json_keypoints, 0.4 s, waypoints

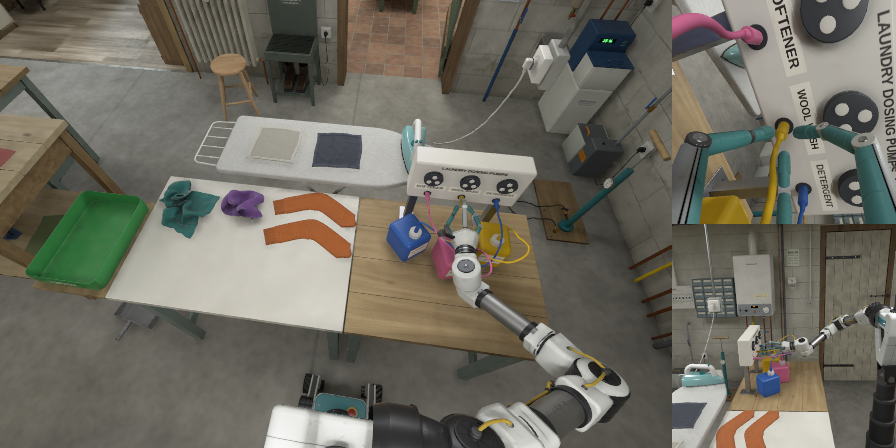R 748 -335 242, 98 -8 -19, 7 -72 69, 26, tips 0 -19 200, 16 9 199, -17 10 199. Base. Camera 47 0 1150, 52 8 -85, 15 -99 -1
{"arm": {"points": [630.7, -325.8, 265.0, 746.5, -319.1, 226.5, 749.9, -351.8, 258.3], "thumb": [0.0, -19.2, 199.5], "index": [16.4, 9.4, 199.3], "middle": [-17.0, 10.0, 199.0]}, "base": [0.0, 0.0, 0.000]}

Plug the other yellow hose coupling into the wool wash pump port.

{"arm": {"points": [596.4, -318.3, 407.7, 701.2, -309.1, 344.5, 712.0, -346.7, 377.9], "thumb": [0.0, -22.2, 199.5], "index": [19.4, 11.4, 199.3], "middle": [-19.0, 11.0, 199.0]}, "base": [0.2, 0.0, 0.000]}
